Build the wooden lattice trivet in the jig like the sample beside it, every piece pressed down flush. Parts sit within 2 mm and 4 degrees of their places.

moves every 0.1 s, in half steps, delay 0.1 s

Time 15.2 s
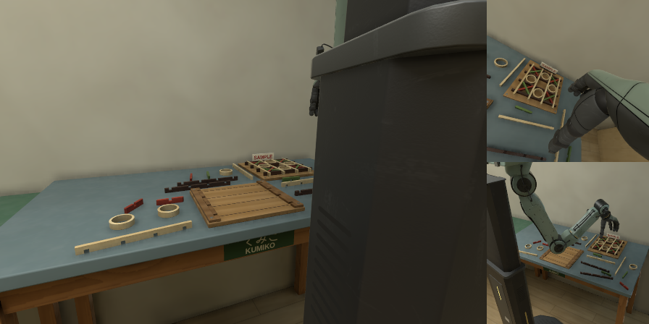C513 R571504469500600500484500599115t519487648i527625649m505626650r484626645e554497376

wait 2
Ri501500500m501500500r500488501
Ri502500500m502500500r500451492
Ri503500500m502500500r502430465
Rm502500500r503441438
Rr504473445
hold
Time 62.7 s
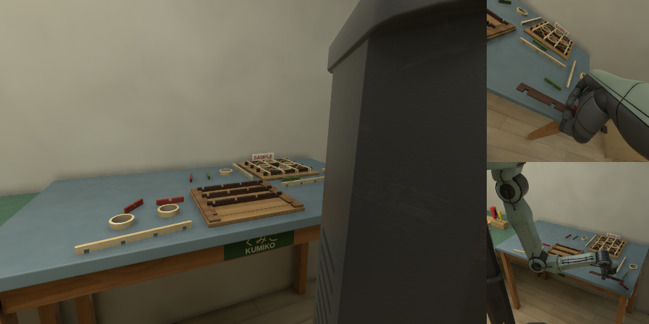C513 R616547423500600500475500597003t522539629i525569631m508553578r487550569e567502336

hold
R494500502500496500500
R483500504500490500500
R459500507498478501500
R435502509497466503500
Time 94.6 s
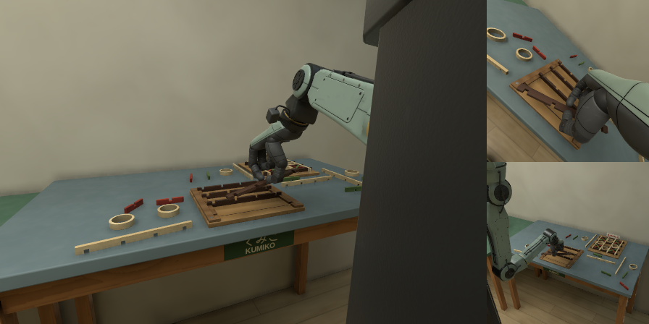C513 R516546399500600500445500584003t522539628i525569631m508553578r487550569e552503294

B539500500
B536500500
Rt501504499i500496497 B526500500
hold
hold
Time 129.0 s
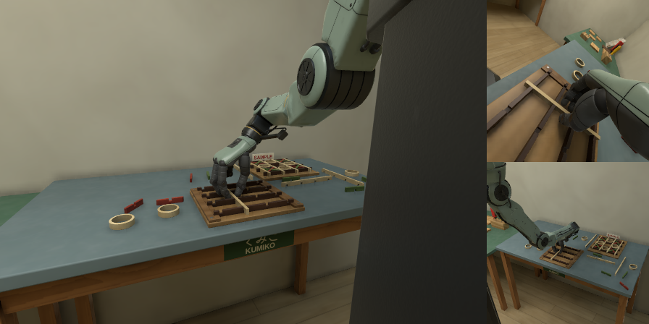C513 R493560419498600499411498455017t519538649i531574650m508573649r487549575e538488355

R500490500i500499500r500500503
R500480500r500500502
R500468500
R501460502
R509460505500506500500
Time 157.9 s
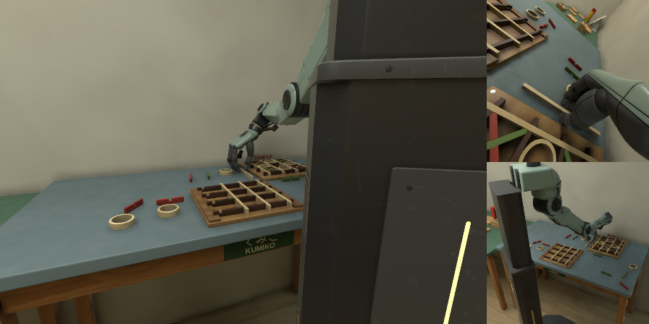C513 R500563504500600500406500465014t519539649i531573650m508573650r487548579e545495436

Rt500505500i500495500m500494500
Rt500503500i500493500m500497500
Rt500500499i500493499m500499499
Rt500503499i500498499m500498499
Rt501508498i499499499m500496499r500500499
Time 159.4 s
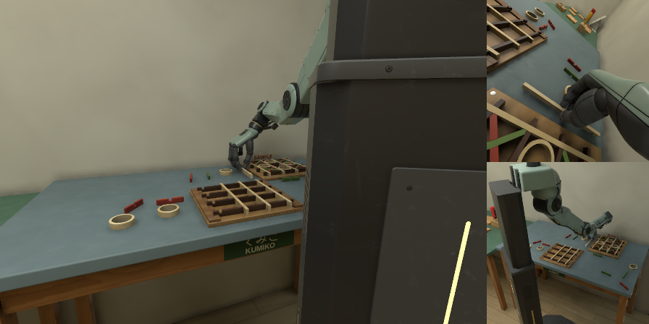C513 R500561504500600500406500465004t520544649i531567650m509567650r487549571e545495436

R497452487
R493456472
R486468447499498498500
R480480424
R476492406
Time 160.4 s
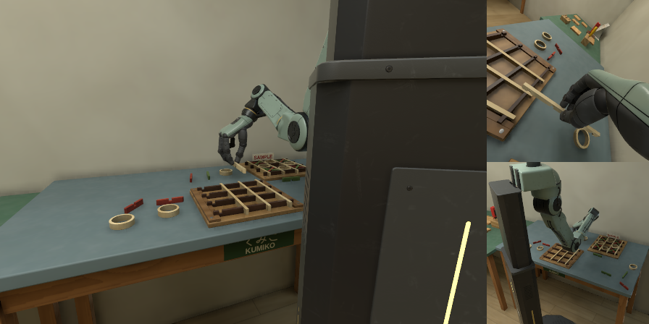C513 R492548469500600501407501464004t520544649i531567650m509567650r487549571e545516407

R471502384498498501500
R471502384
R471502384
R470502386496498501500
R472506392
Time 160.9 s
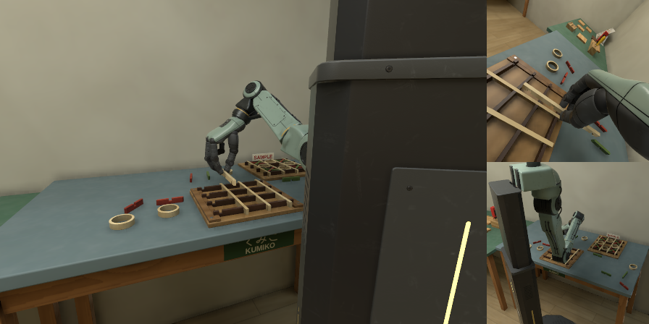C513 R484548437500600502407501463004t520544649i531567650m509567650r487549571e548525384

R474512400498498501500
R480518421
R487524446
R493524472
R497520493
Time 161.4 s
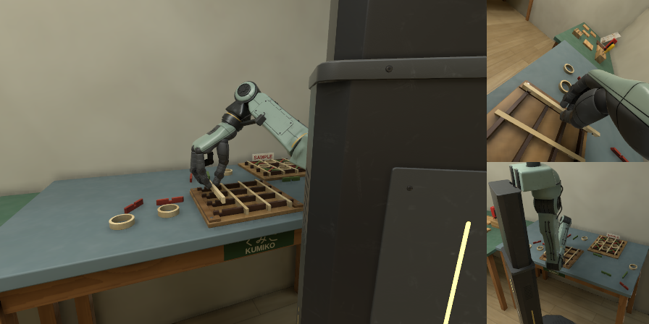C513 R479551413500600501408500462004t520544649i531567650m509567650r487549571e555528369

hold
R500504500
hold
hold
R500504500
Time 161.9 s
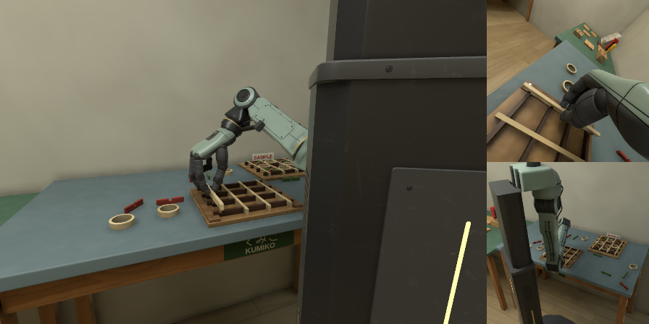C513 R478554412499600500408500462004t520544649i531567650m509567650r487549571e556528367

R500510500
R500514500
R500514500
R500512500
R500510500
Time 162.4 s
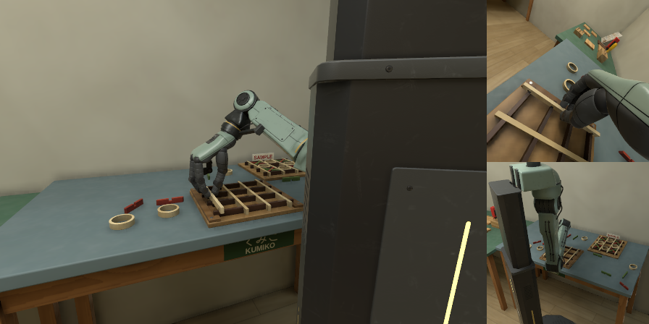C513 R478557412499600500408500462004t520544649i531567650m509567650r487549571e557528367

R500510500
R500508500
R500506500
hold
R500500500
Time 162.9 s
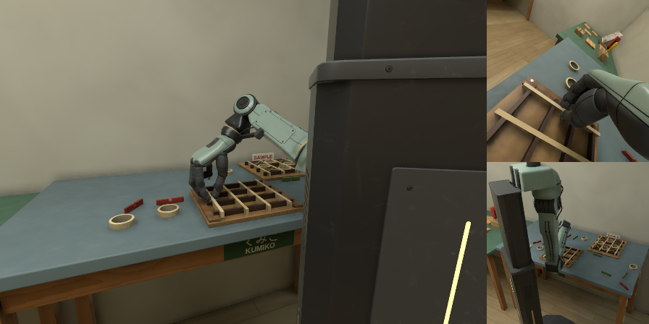C513 R478559412499600500408500462004t520544649i531567650m509567650r487549571e557528366

hold
Rt500505498i500498499m499497499
R500500500t500502500i500499500m500499500
R500502500t500499500i500501500m500501500
R500500500
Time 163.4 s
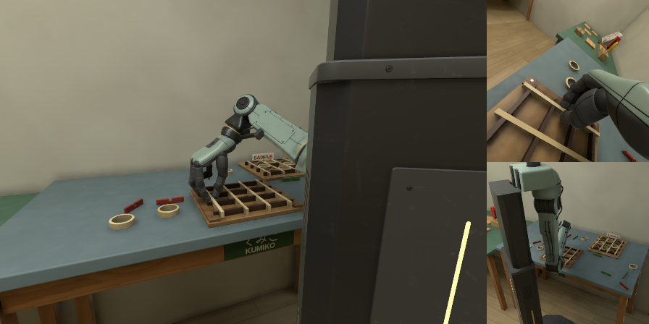C513 R478559412499600500408500462005t519543649i531568650m508567651r487549571e557528366

R500498500t500499500i500501500
R500496500t500499500i500501500m500501500
Rt500497500i500503500m500503500
Rt500494500i500506500m500507500r500499502
Rt500496500r500499505
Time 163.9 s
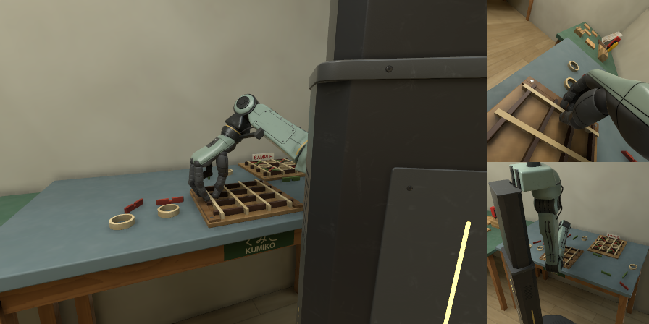C513 R478559412499600500408500462011t519540649i531570650m508570650r487549571e557528366

Rr500499506
Rr500500505
R500498500r500500503
R500490500r500500502
R499484498499500498500
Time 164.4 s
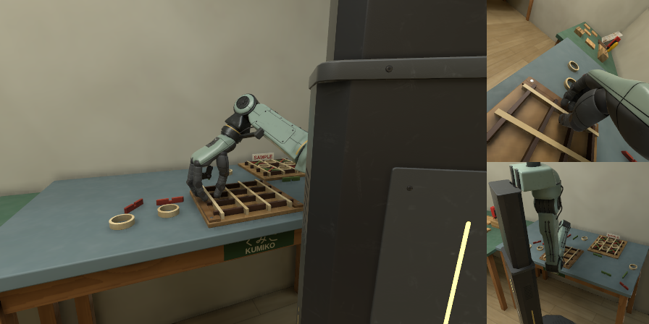C513 R478559412499600500408500462019t519537649i531575650m508575650r487548579e557528366

R492484496
R484490493
R478498492
R479504493
R487508497
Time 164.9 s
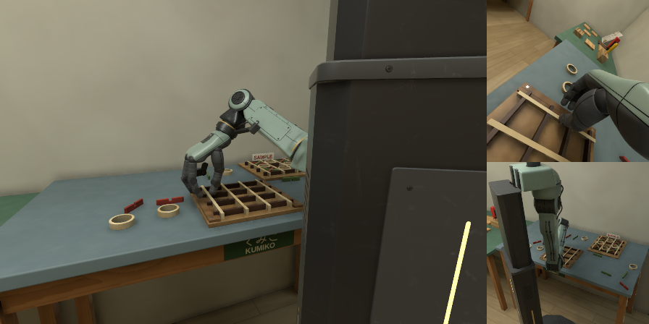C513 R475556411500600500408500462019t519537649i531575650m508575650r487548579e555528368

R494510499
R500508500
hold
hold
hold
R500496500t500499499i500501499m500501499
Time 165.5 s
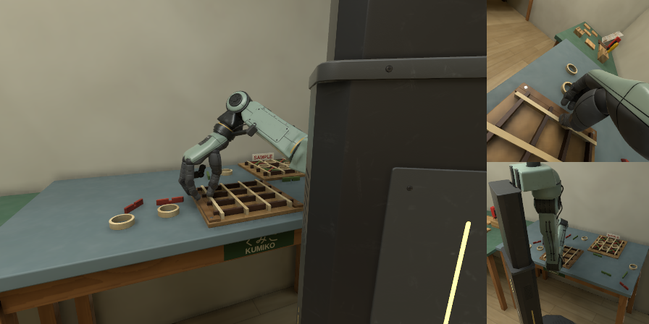C513 R474557411500600500408500462018t519537649i531575650m508575650r487548579e555528368

R500486500
R498474507i500501500
R497466515500502500500t500499500
R490468536500504500500
R481476559500506500500
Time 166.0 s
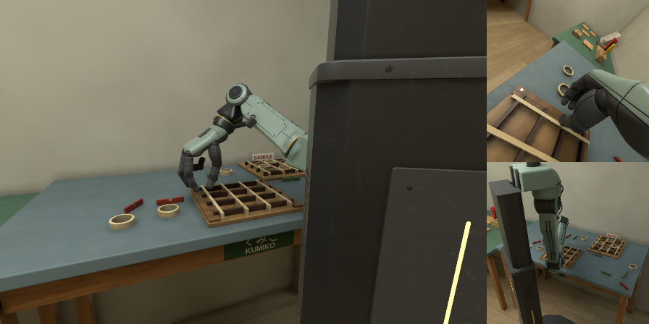C513 R473551413500600500407500463020t519536648i531576650m509576649r487548579e553528370

R473488581500506500500
R468496595500508500500
R468498600500510500500
R469500602503510500500
R469500602503510500500
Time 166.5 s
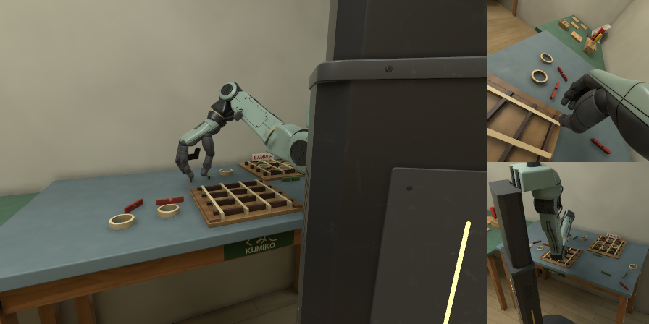C513 R465549437500600499405500470021t519536648i531576650m509576649r487548579e542524386

R469500602501510502500
R469500602501510502500
R468502600503510500500
R470510596503510500500
R474520585503508500500
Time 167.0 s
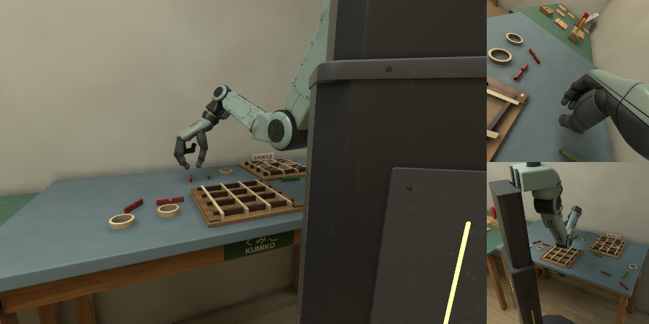C513 R455550465500600499402500479021t519536648i531576650m509576649r487548579e531514406

R480530565503506500500
R487534541
R493530521
R497522505501502502500
hold
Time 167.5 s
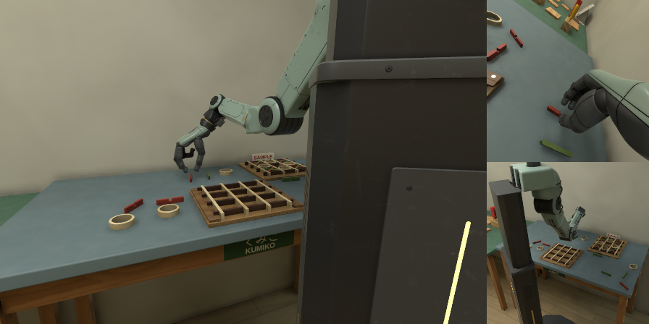C513 R451557478501600499402500482021t519536648i531576650m509576649r487548579e526505416

R500504497
hold
R500500500
R500502500t500501500i500498500m500499500
R500512500t500504500i500495500m500496500
R501522502i500495500
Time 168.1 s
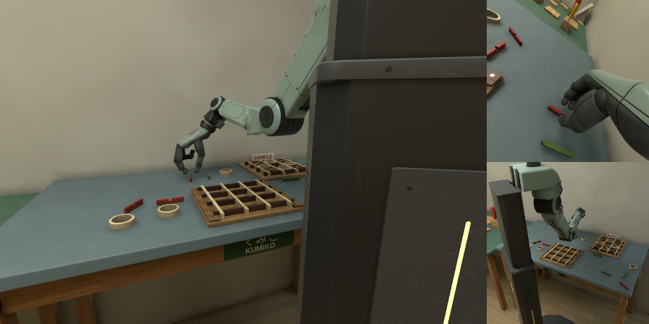C513 R451559478500600500401500483020t519536648i531575650m509576649r487548579e526506416

R501522502t500504500i500495500m500496500
R500518500t500503500i500495500m500496500
Rt500503500i500495500m500496500
Rt500503500i500494500m500495500
Rt500503500i500494499m500495500
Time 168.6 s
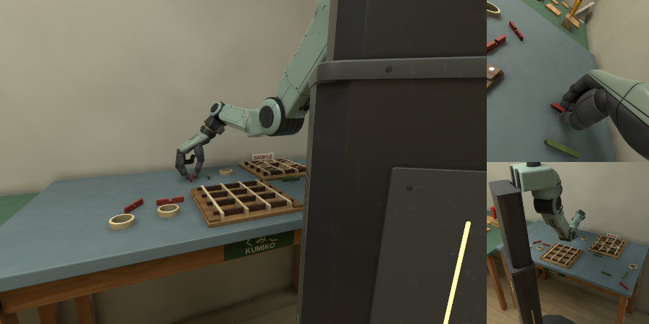C513 R451563478500600499401500483008t519542648i531567650m509570650r487548579e526506416

R500500500t500499500i499499499m500495500
Rt500502499i499498499m500500499
Rt501507498i499497499m499500499r500500498
Rr500500496
Rt501506499
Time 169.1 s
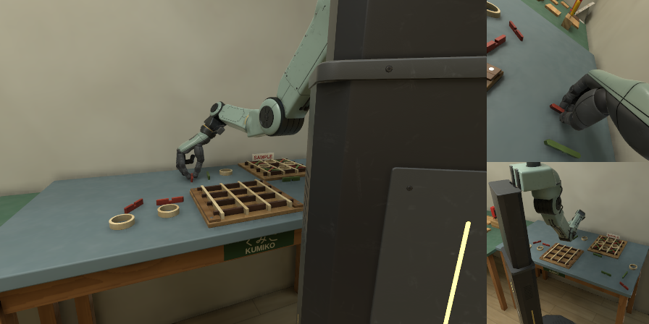C513 R451563478500600500401500483005t519542648i531565650m508567649r487548579e526506416

R500498500m500498499r500500496
R500490500r500500497
R502478499r500501497
R506466495502502499500
R515456490502504499500
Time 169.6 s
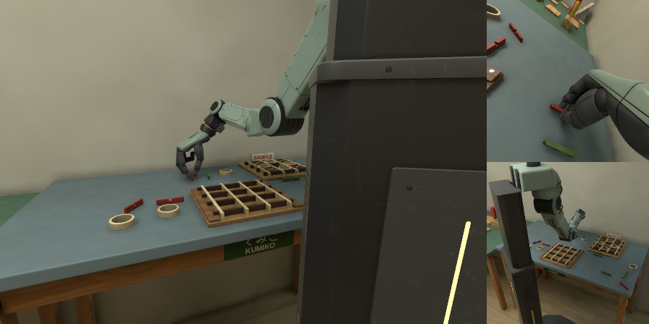C513 R451561478500600500402500483004t519543649i531565650m508567649r487549573e526506416

R534456478499510498500r500501499
R553460467496516498500
R569472458496522498500
R581484450496526495500
R589494444495528494500
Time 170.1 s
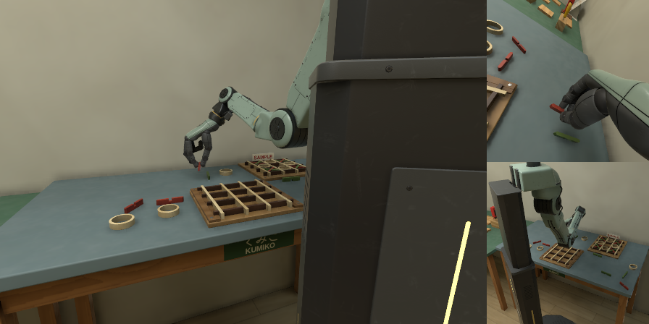C513 R462550471501600499400501495004t519543649i531565650m508567649r487550571e534514407

R596498441493532495500
R602502436493532495500
R605504433493532495500
R601504437493532495500
R596506441493532495500
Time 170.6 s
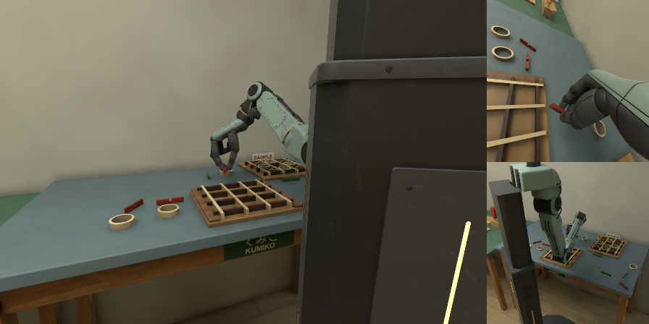C513 R489549455503600494403504524004t519543649i531565650m508567649r487550571e550525384

R582512449493526495500
R558520464495518497500
R534524478496512498500
R515522490
R506514498
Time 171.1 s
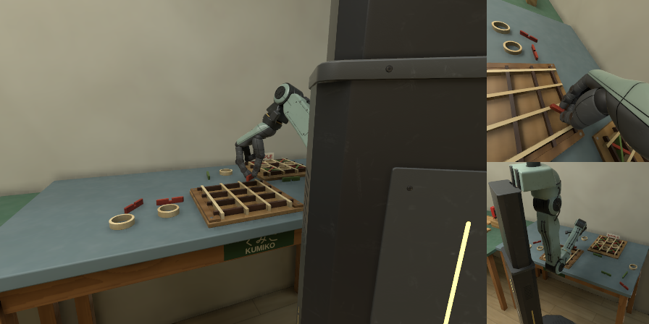C513 R508552443503599490410508544004t519543649i531565650m508567649r487550571e559528365

hold
hold
hold
R498506501497500497500
R498510501496500498500
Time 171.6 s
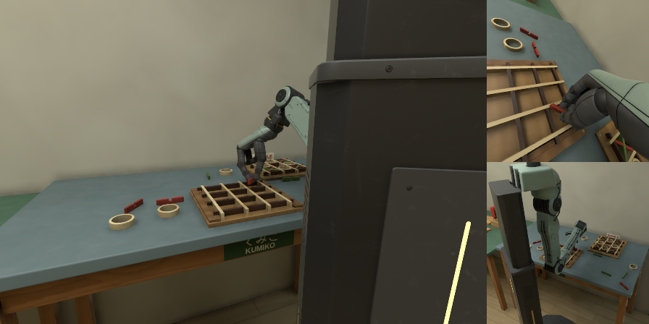C513 R509554442504599489411509544004t519543649i531565650m508567649r487550571e560528364

R498510501t500505498m500499500
R500508500
R503506503
R503504507
R501504504505500496500
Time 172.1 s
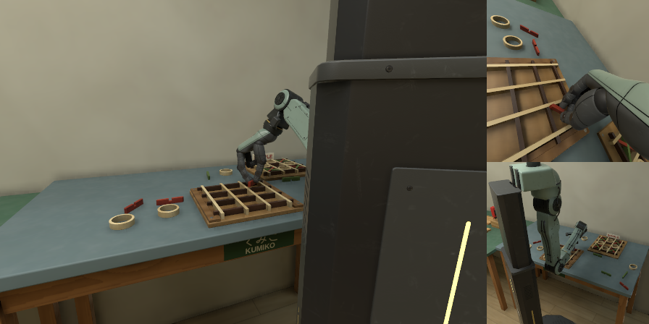C513 R509557443505599487411510544004t519543648i531565650m508567650r487550571e559528365

R499506498509500495500
R498508494510500497500
R498512494507500497500
hold
hold
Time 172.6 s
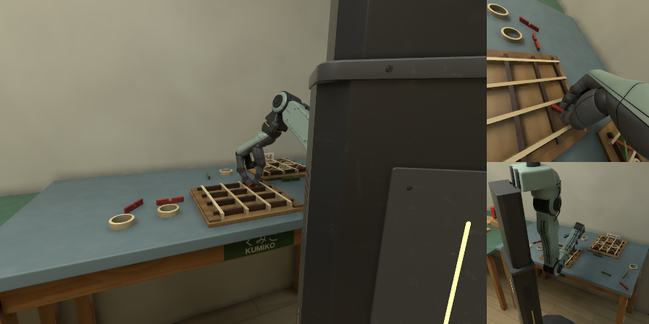C513 R509559443508599494411510545004t519543648i531565650m508567650r487550571e560528362

hold
hold
Rt501503499i499498499
R500502500t500501500i500499500m500499500
Rt500499500i500501500m500501500
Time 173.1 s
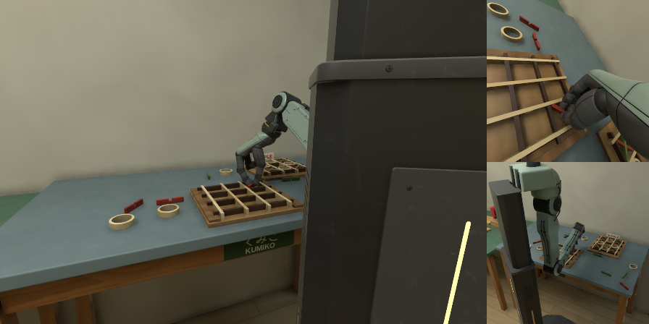C513 R509559443508599494411510544004t519543648i531565650m508567650r487550571e561528362

R500500500
R500498500t500499500i500501500m500502500
Ri500501500m500502500
R500498500t500497500i500503500m500504500
Ri500504500m500504500
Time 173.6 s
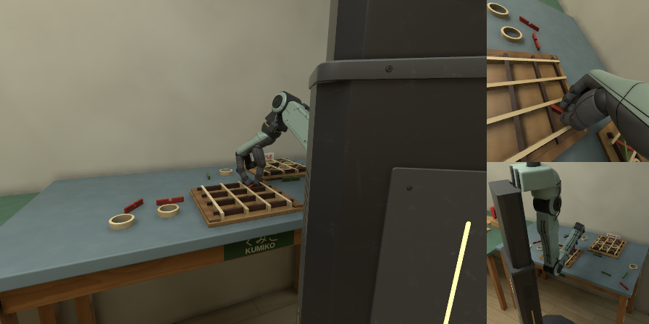C513 R509559443508599494411510544007t518541648i531566650m508568649r487550571e561528362

Rt500499500
Rt500501500m500503501
R500498500501500502500
R502492499508500509500
R503486497513500516500
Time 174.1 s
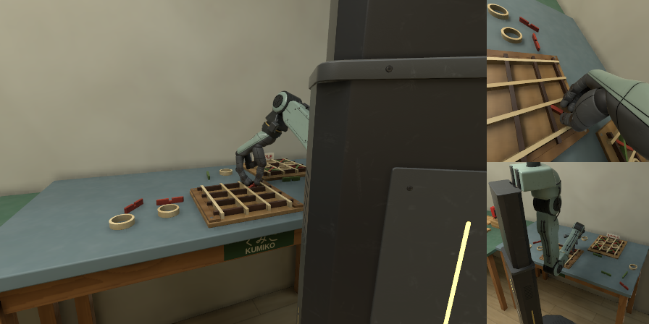C513 R508558443507600495411508544012t518540648i531570650m508572650r487550571e561528361

R497486500509500511500i500501500m500501500r500500501
R488492504t501500500i500504500r500499504
R482498509t501499500i500503500r500499506
R482504509r500499506
R491508505
